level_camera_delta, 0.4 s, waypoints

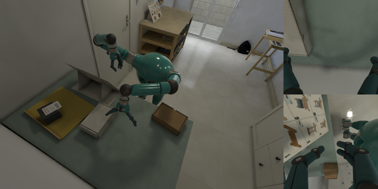R -148 691 872, 14 98 -10, 55 1 83, 31, tips 0 -25 145, 12 24 147, -12 23 146. L -82 787 448, -13 94 -31, 92 0 -38, 126, tips 0 102 126, 12 -102 129, -12 -103 129. Base. Camera 1794, 5 75 66, 100 -7 0

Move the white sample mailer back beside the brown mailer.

R501500499500500500501t500500500i500500500m500500500 L501500500500500500500t500500500i500499499m500500500 B508444489
